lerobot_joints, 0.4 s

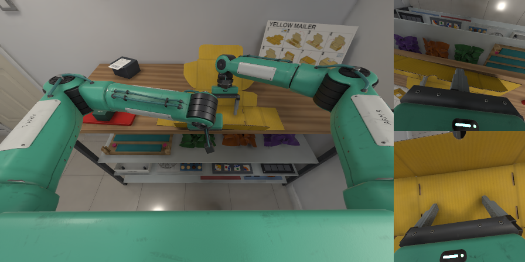R joints 89 23 -99 73 111 -98 49, 611 -126 878, -42 0 -91, -1 100 0, 110. L joints 85 17 -90 121 59 -90 101, 478 -42 918, 42 -12 -90, 7 99 -10, 0. Torso joints 572. Base. Head 0 52. Camera 130 -2 1356, 61 0 -79, -1 -100 0
{"right_j1.pos": 89.4, "right_j2.pos": 23.5, "right_j3.pos": -98.8, "right_j4.pos": 73.4, "right_j5.pos": 110.9, "right_j6.pos": -97.5, "right_j7.pos": 49.2, "right_grip.pos": 100, "left_j1.pos": 85.3, "left_j2.pos": 17.0, "left_j3.pos": -90.0, "left_j4.pos": 121.0, "left_j5.pos": 59.5, "left_j6.pos": -90.3, "left_j7.pos": 100.7, "left_grip.pos": 0, "t1.pos": 572.5, "forward.pos": 0.0, "left.pos": 0.0, "turn_left.pos": 0.0, "pan.pos": -0.3, "tilt.pos": 52.0}

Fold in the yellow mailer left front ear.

{"right_j1.pos": 89.0, "right_j2.pos": 23.6, "right_j3.pos": -99.0, "right_j4.pos": 73.7, "right_j5.pos": 110.7, "right_j6.pos": -97.1, "right_j7.pos": 49.1, "right_grip.pos": 100, "left_j1.pos": 73.8, "left_j2.pos": 41.8, "left_j3.pos": -79.8, "left_j4.pos": 128.0, "left_j5.pos": 74.0, "left_j6.pos": -63.4, "left_j7.pos": 82.7, "left_grip.pos": 0, "t1.pos": 569.8, "forward.pos": 0.0, "left.pos": -0.1, "turn_left.pos": 0.0, "pan.pos": -0.4, "tilt.pos": 52.0}
